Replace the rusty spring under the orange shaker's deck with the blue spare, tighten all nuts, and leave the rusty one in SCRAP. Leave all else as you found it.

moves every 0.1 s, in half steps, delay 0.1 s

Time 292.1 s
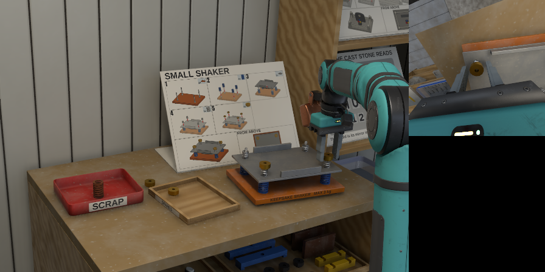C521 R590667643500600500416500446041

R503500500500360500500
R503500501500362500500
R503500501500362500500
R504502499500362500500
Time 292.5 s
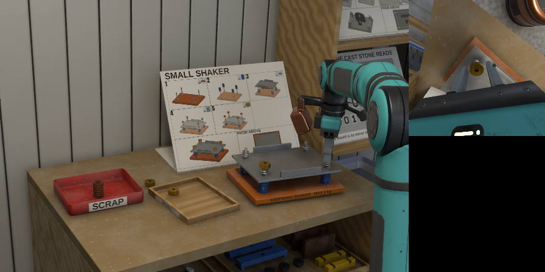C521 R590667643500600500482500402041

R502502500500362500500
R504502499498362500500
R502500501498362499500
R503500500500362500500
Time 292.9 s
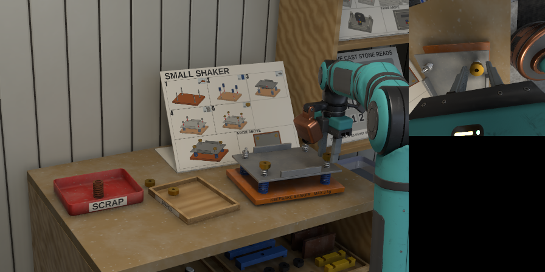C521 R590667643500600501559500419041

R503500500500382500500
R503500501500424500500
R503502501498486501460
R502502501498554500500
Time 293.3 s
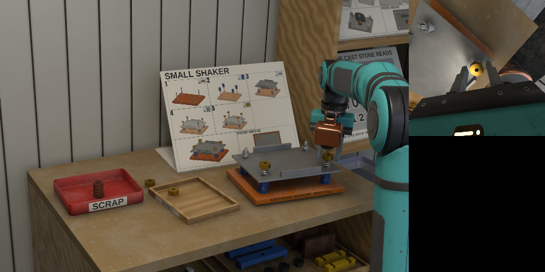C521 R590667643500600500597500476041

R504502499500604500500
R502502499500632500500
R502502499500638500500
R503502500500640500500
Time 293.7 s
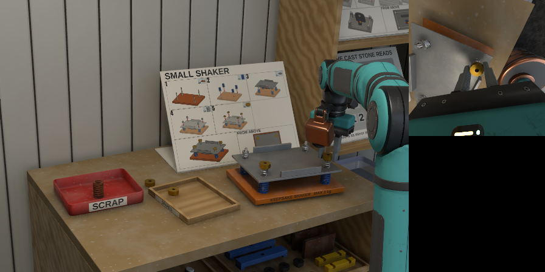C521 R590667643500600500578500437029

R503502500500638500500
R503502499500638500500
R502502501500638500500
R502502500500638500500
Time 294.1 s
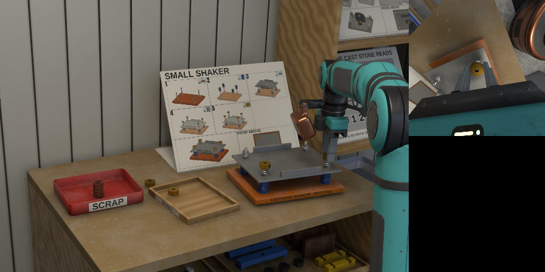C521 R590667643500600500507500400029

R502502500500640500500
R502502499500638500500
R503502501500638500500
R503502500500638500500
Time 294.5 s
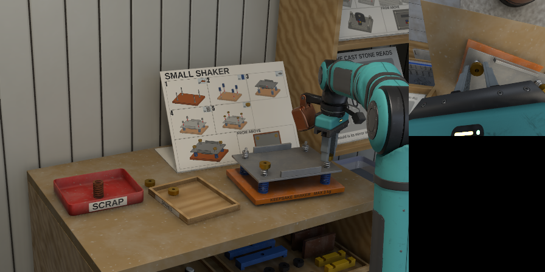C521 R590667643500600500432500427029

R503502500500640500500
R502502501500640500500
R502502500500638500500
R502502500500638500500
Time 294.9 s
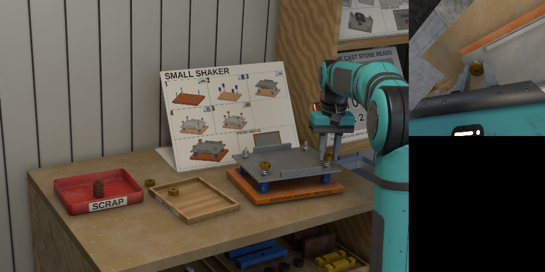C521 R590667643500600500400500499029

R502502500500638500500
R503502501500638500500
R503502501500638500500
R503502500500638500500
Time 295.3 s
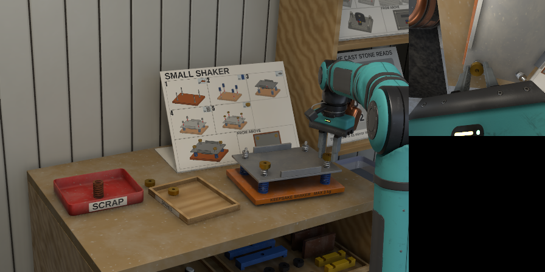C521 R590667643500600500431500572029

R503502499500638500500
R503502499500638500500
R504502501500638500500
R504502500500638500500
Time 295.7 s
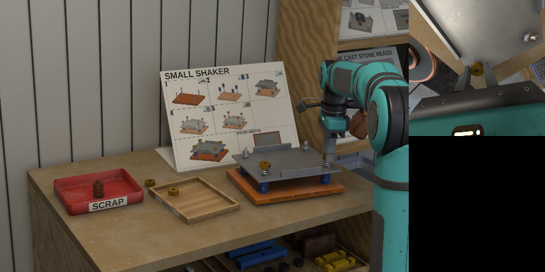C521 R590667643500600500505500600029

R504502499500640500500
R503502501500640500500
R503502500500636500500
R503502500500602500500
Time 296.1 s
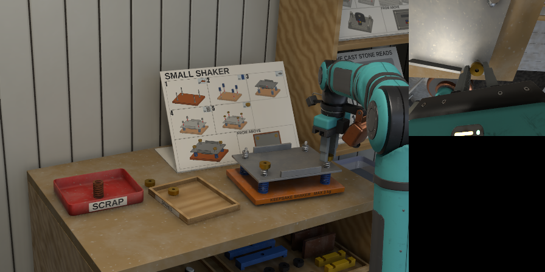C521 R590667643500600500576500565029

hold
R503502499500520500500
hold
hold
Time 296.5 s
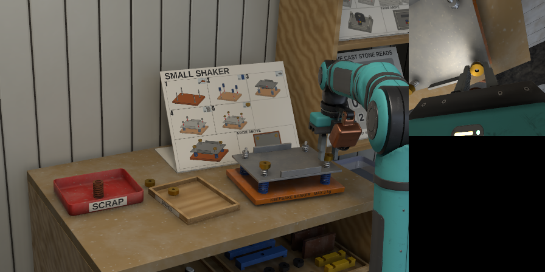C521 R590667643500600500597500525029

R502502499500454500512
R502502499500410500500
R502500501500372500500
R504500502500364500500
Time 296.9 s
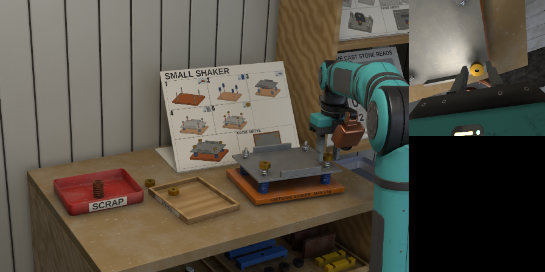C521 R590667643500600500590500544041

R504500501500362500500
R503502500500362500500
R502500499500362500500
R502500499500362500500
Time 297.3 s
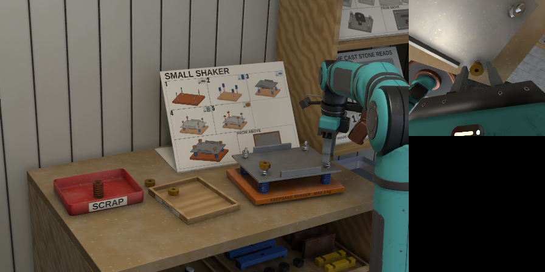C521 R590667643500600500531500595041

R504500500500362500500
R504500500500364500500
R504502501502364501500
R502502501501364503500
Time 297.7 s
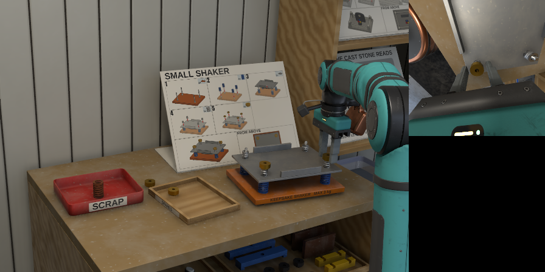C521 R590667643500600500452501588041

R503502500500362503500
R503500500500362500500
R504500500500362500500
R502500499500362500500
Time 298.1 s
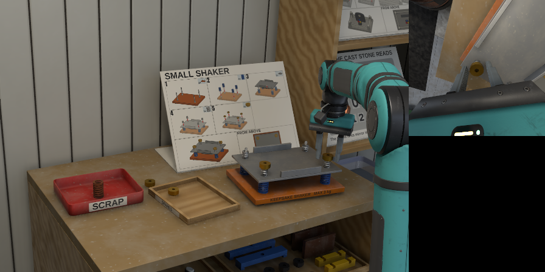C521 R590667643500600500403500526041

R502500500500362500500
R502502500500364502500
R504500499499364502500
R503502499499364502500
